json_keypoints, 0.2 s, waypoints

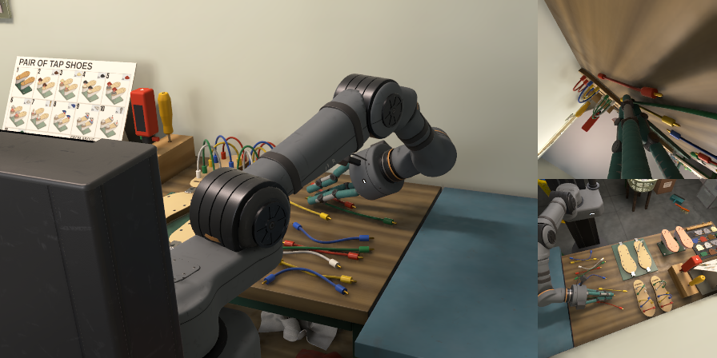R 714 72 25, 18 86 -49, -9 -48 -87, 14. Base. Camera -456 -423 598, 82 42 -39, 44 -90 -6
{"arm": {"points": [693.4, -30.4, 83.5, 715.9, 80.4, 39.9, 713.0, 64.1, 10.3]}, "base": [0.0, 0.0, 0.000]}

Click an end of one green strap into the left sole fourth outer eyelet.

{"arm": {"points": [687.0, -20.3, 131.8, 707.4, 82.3, 72.3, 705.9, 71.1, 55.8]}}
